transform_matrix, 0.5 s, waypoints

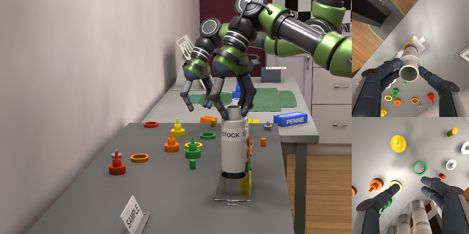R 521 -367 118, -3 -1 -100, -75 -66 3, 44, tips 0 -31 145, 12 30 146, -12 30 147. L 395 77 202, -2 -3 -100, 76 65 -3, 29, tips 0 22 145, 12 -23 146, -12 -23 146. Base. Camera 341 1285 483, 15 -96 -23, -99 -15 -3
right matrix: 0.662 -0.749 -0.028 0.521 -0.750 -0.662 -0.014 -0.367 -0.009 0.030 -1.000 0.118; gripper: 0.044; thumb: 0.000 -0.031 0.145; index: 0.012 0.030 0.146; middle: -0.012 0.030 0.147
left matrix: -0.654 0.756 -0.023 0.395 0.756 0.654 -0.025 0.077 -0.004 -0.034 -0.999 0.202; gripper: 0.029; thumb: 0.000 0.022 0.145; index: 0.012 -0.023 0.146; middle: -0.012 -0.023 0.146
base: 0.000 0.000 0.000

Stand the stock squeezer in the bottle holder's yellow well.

right matrix: 0.286 -0.958 -0.017 0.423 -0.958 -0.286 -0.005 -0.471 0.000 0.017 -1.000 0.065; gripper: 0.046; thumb: 0.000 -0.032 0.145; index: 0.012 0.031 0.147; middle: -0.012 0.031 0.147
left matrix: -0.652 0.757 -0.026 0.394 0.758 0.652 -0.024 0.077 -0.001 -0.035 -0.999 0.202; gripper: 0.014; thumb: 0.000 0.010 0.141; index: 0.012 -0.013 0.144; middle: -0.012 -0.013 0.144
